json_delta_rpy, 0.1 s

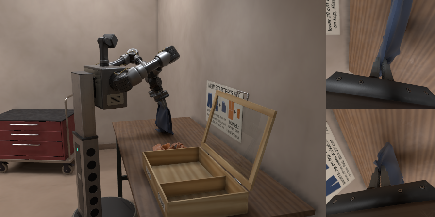R 471 -136 244, 35 -13 -93, -88 30 -38, 5. L 534 42 245, 35 -12 -93, -88 30 -37, 7. Base. Camera -738 -1957 717, 53 82 -22, 84 -55 -1

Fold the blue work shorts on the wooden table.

{"right": {"position": {"x": -11.3, "y": -2.6, "z": -13.1}, "grip": 0.06}, "left": {"position": {"x": -10.6, "y": -1.5, "z": -12.8}, "grip": 0.04}}
